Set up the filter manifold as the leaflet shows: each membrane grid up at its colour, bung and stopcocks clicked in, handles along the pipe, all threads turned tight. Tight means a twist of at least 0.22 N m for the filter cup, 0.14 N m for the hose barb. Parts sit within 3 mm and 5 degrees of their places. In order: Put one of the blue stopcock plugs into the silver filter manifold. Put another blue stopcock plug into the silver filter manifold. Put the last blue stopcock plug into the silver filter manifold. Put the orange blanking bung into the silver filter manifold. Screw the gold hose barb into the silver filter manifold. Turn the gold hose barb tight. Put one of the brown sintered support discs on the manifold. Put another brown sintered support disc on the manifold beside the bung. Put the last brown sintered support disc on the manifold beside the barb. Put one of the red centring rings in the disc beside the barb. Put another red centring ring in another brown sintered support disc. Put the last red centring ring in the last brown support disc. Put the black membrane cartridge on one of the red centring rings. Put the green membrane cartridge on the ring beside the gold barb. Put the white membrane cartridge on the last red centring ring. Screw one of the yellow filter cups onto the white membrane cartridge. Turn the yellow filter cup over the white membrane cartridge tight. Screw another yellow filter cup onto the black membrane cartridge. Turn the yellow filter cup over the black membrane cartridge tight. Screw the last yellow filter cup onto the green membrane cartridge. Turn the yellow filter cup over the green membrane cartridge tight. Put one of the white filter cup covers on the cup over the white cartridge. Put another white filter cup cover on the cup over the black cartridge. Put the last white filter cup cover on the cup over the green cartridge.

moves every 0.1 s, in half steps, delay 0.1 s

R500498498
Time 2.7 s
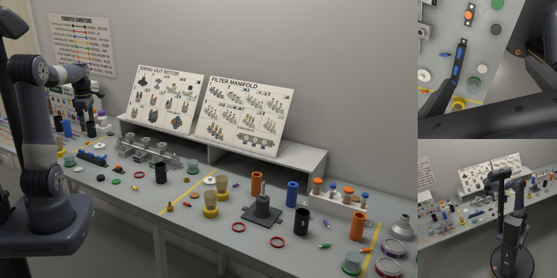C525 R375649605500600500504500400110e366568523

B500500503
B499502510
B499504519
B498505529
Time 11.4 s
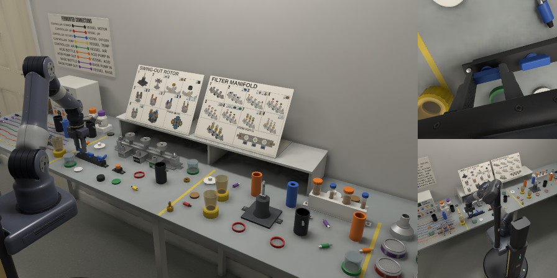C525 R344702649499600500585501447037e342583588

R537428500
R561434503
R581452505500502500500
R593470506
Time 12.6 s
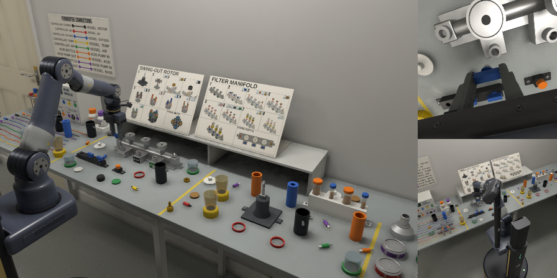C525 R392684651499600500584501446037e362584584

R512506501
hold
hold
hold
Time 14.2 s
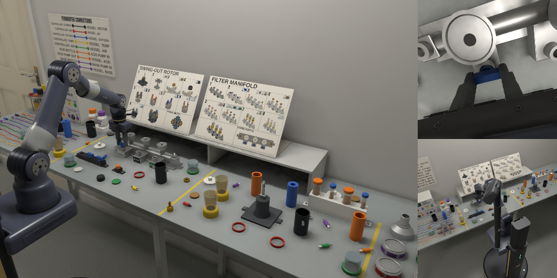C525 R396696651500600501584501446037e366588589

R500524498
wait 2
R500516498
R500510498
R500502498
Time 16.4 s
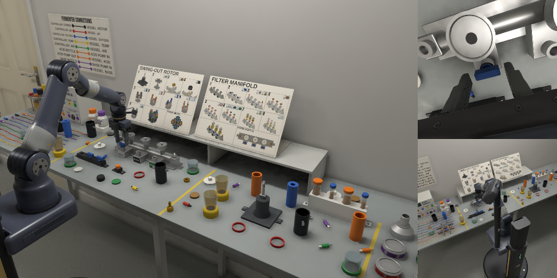C525 R396693651500600500584501446052e365587587

R428460472
R408480464
R398496462
R398506462
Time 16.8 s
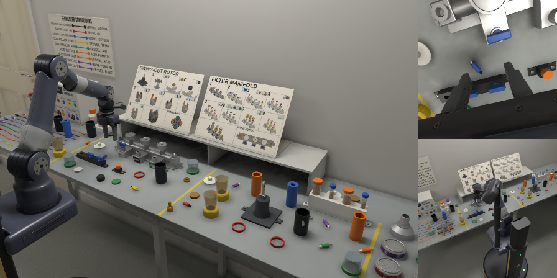C525 R381685646500600500584500446052e356579579

R409522466
R428534472
R455536482
R481528492
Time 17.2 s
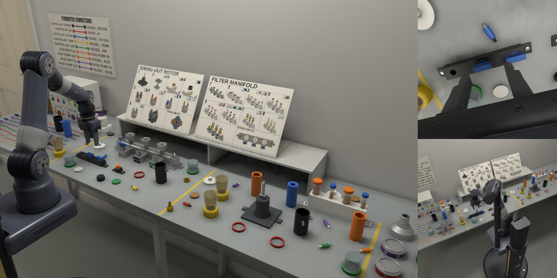C525 R361689639500600500584500446052e348576575

R497516497
R500504498
hold
hold
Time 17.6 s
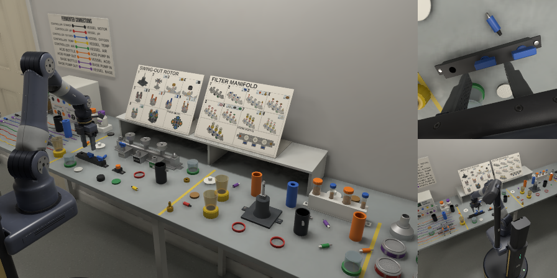C525 R358693638500600500584500446052e347577577

R502510500
R500522502
R500536502
R500544502
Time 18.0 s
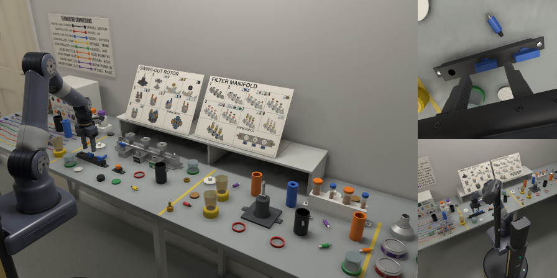C525 R358697639499600500584501446052e348578579

R500536500
R500522498
R500510498
R500504498
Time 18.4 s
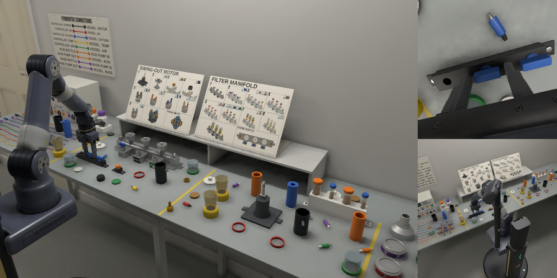C525 R358704639499600500584500446052e349581584

hold
R500498498500500500477
hold
hold
hold
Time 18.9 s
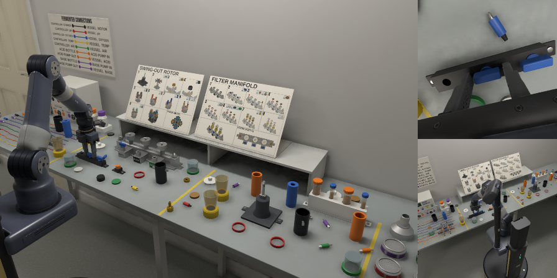C525 R358704639499600500584500446043e349581585

hold
hold
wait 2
R500486498
R502468498
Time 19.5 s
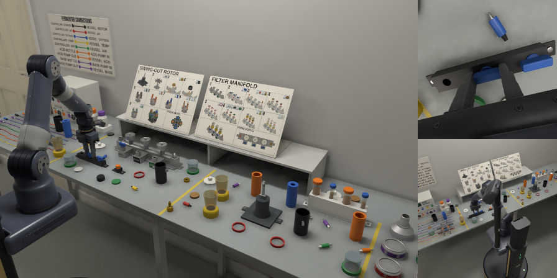C525 R358704639499600500584500446037e349581585

R509444498
R521426498
R547424498
R575436496
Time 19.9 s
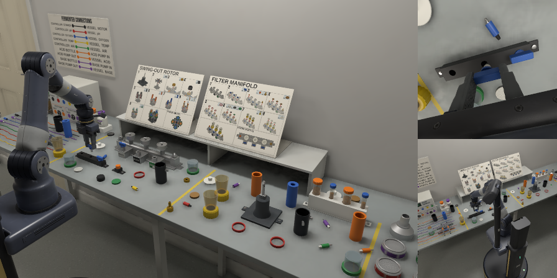C525 R362691639499600500584501446037e348577577

R595454496
R605472496
R610488495
R610496495
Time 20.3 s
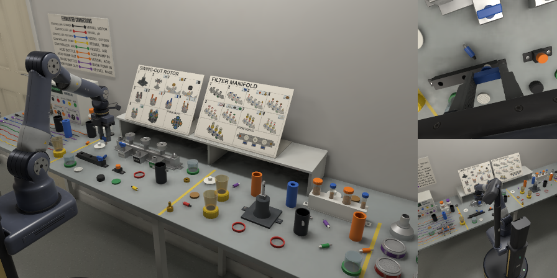C525 R383682638499600500584501446037e354576573

R609502497
R607504496
R599510497
R589516497
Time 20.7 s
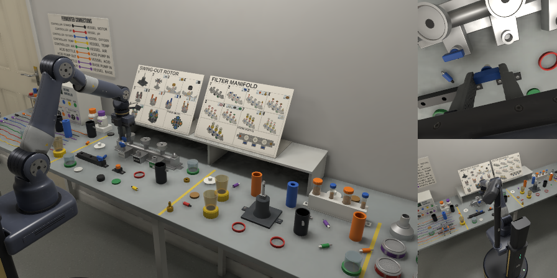C525 R407683637499600500584501446037e365580576

R558520496
R529520496
R511510498
hold
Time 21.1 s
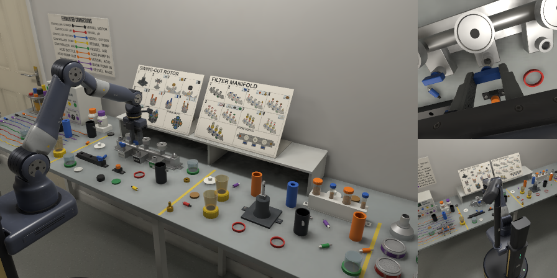C525 R418687637499600500584500446037e373585579

hold
hold
hold
R498508498502500500500
R498516498
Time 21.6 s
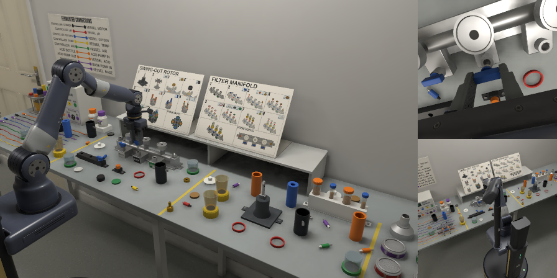C525 R418687637500600500584500446037e373585579

R500520498
R500518498
R500518498
R498518498
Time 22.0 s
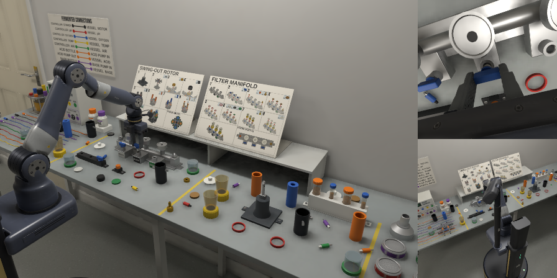C525 R418692637499600501584501446037e374586580

R498518498
R500518498
R500518498
R498516498
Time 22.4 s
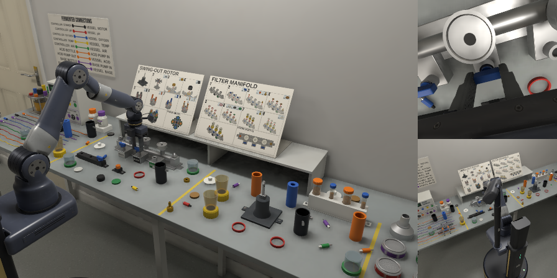C525 R418696637500600501584501446037e376588582

R498520498
R498524498
R500524498
hold
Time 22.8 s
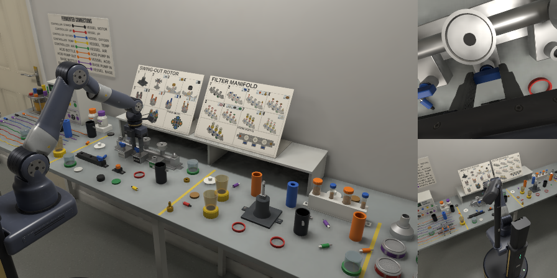C525 R418696637500600501584501446037e376588582

hold
R500516498
R500510498
R500502498
R500496498
hold
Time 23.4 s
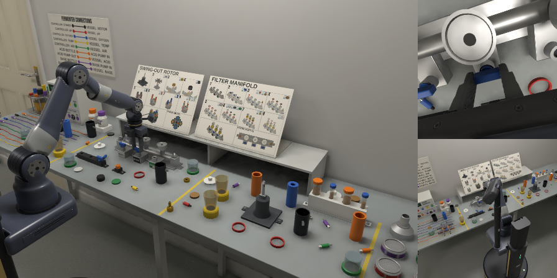C525 R418696637500600500584500446037e376588582

hold
R500496498500500500515
hold
hold
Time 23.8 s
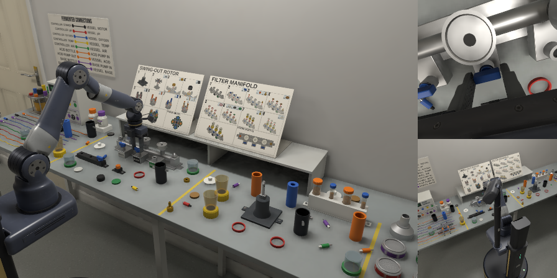C525 R418696637500600500584500446045e376588582

hold
hold
hold
R498486498
R497472497
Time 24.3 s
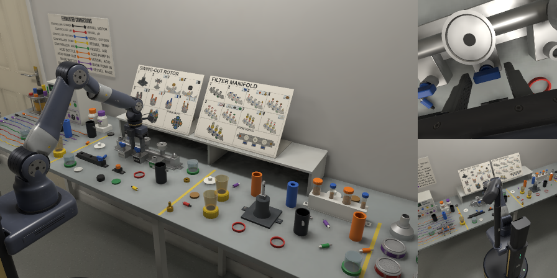C525 R418696637500600500584500446052e376588582

R482458496
R463450492
R435458486
R412476481
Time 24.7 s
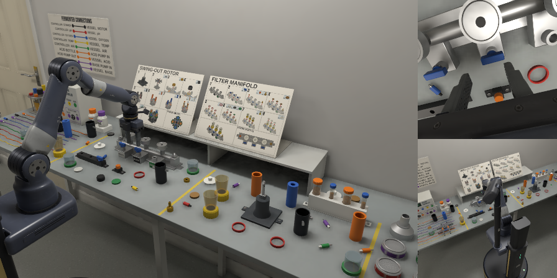C525 R412686636500600501584500446052e371583578

R400490480
R398496480
R400504479
R402512479
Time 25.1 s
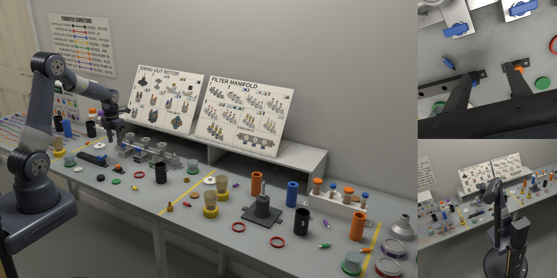C525 R390684632500600501584500446052e360576572

R414526481502498502500
R432536485
R461534492
R485526495
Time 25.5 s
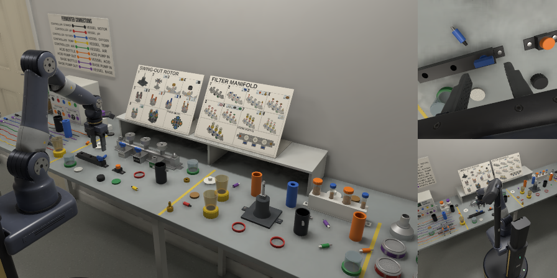C525 R373691629500600501584501447052e352574570

R497514497500500500500
hold
hold
hold
R503510503
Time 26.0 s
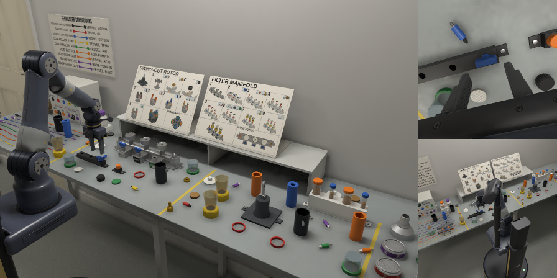C525 R372694629500600501584501447052e352575572

R503522505
R503536505
R503544503
R502538500
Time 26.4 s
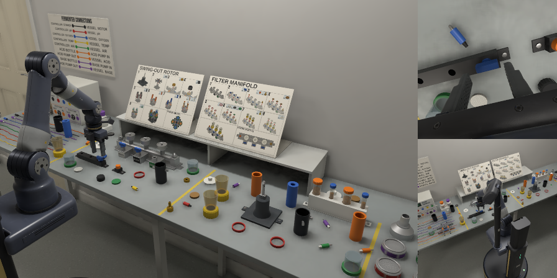C525 R372698630500600501584501447052e354577575

R500524498
R500510498
hold
hold
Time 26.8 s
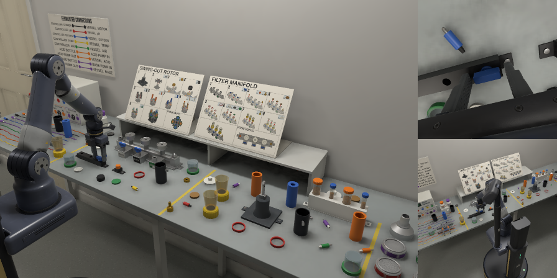C525 R373704630500600501584501446052e355579580

R500500498500500500477
hold
hold
hold
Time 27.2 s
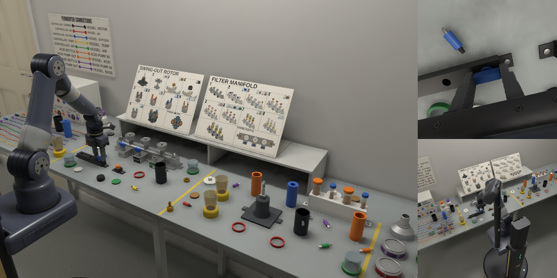C525 R373705630500600501584501446038e355580580

hold
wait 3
R500486500
R502468498
R507444497
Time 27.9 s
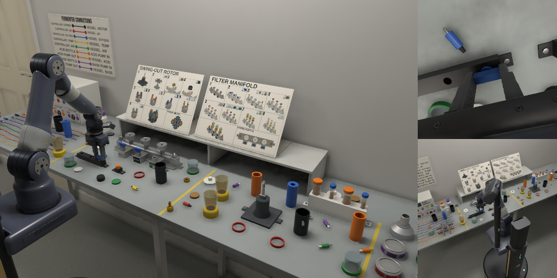C525 R373702630500600501584501446037e355579579

R517426498
R540422494
R565428492
R588444490
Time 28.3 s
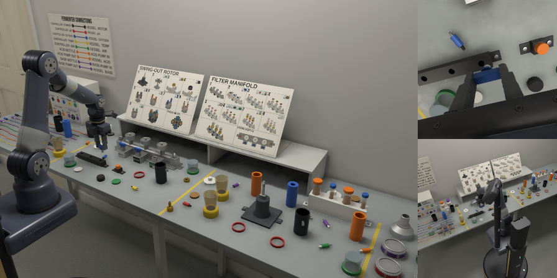C525 R379687629499600501585501447037e353574570

R598464490
R604480490
R607490488
R607496488
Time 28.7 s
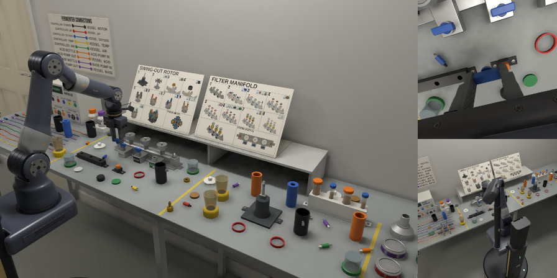C525 R401680627499600501585501447037e360575567

R607502488
R607506488
R605510488
R596518490
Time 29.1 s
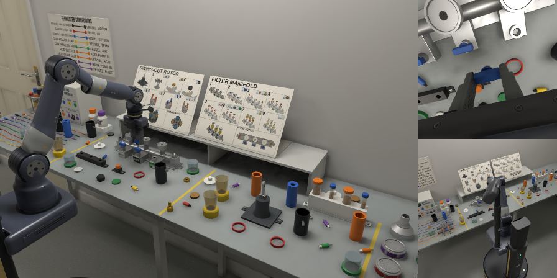C525 R425680624499600501585501447037e372580570

R582526491
R553528493
R525524497
R506512499
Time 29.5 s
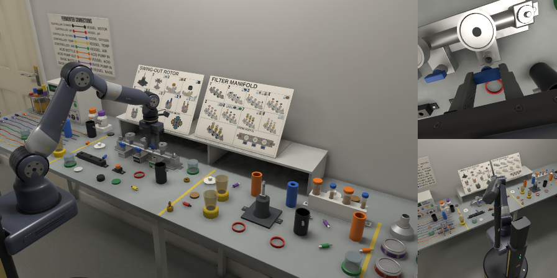C525 R440686623499600501585501447037e383587573

hold
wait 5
R498500500
hold
hold
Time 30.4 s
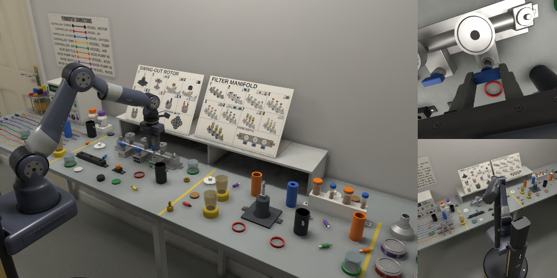C525 R440687623500600501585501447037e384588574

R498498498
hold
R498502498
R498512498
R500518498
R500518498500502500500
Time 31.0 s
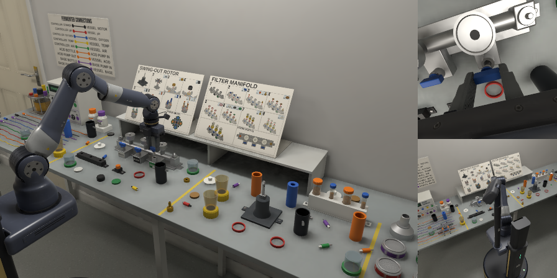C525 R440689623500600501585501447037e384588574

R498518498
R498518498
R500518498
R500518498
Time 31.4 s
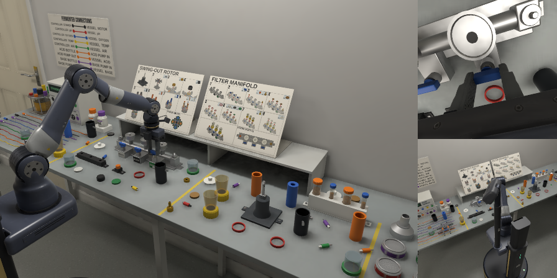C525 R440693623500600501584501446037e386590575

R498516498
R498516500
R498516500
R498522500
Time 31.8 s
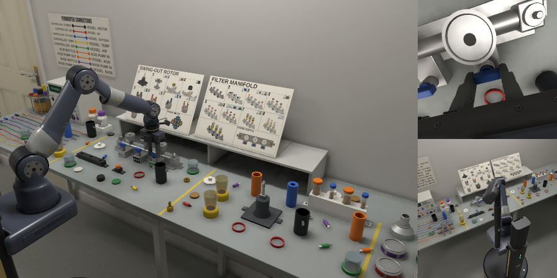C525 R440696622500600501584500446037e387591576

R498524500
R498524500
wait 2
R498516500
R498510500
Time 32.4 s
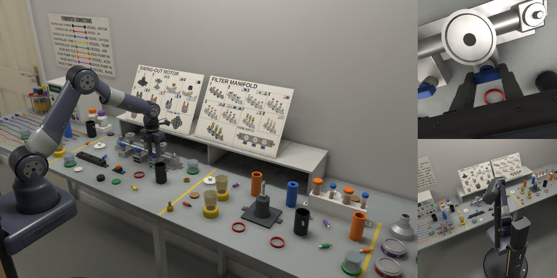C525 R440696622500600501584500446037e387591576

R498502500
R498496500
hold
R498494500
hold
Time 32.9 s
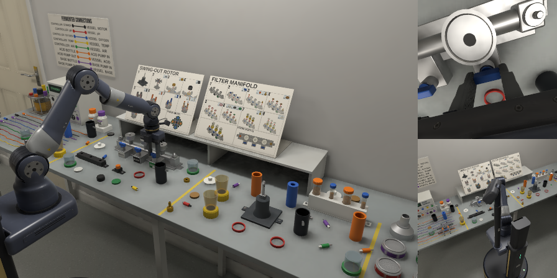C525 R440696622500600501584500446037e386591576

hold
R500494500500500500515
hold
R498496498
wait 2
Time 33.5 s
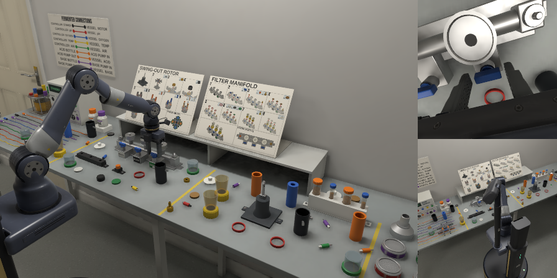C525 R440696623500600501584500446052e386591576

hold
hold
R500488500
R496474499
R485456495
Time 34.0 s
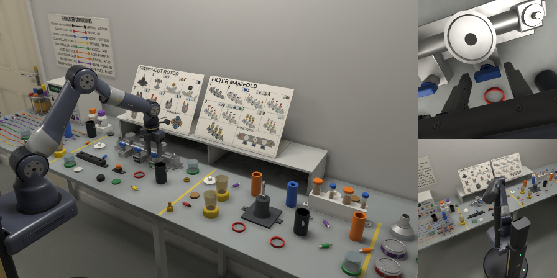C525 R440694623500600501584500446052e386590576

R465450490500500500493
R438460485
R413476477
R401488475
